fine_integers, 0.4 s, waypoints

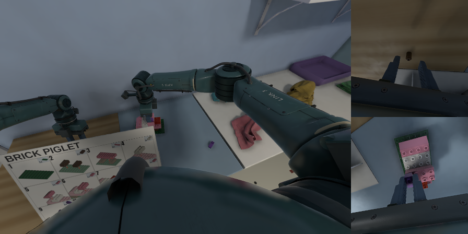R 533 -3 868, 1 4 -100, 99 -15 0, 14. L 502 325 817, -33 6 -94, -23 -97 2, 40. Base. Head -15 50. Camera 104 -20 1365, 62 -17 -77, -26 -97 0
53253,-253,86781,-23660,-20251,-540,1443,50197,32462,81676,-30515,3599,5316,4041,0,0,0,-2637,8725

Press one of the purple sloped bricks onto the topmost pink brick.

53235,-334,85328,-23659,-20260,-533,29,50198,32446,81664,-30513,3601,5317,4041,13,5,1,-2614,8702
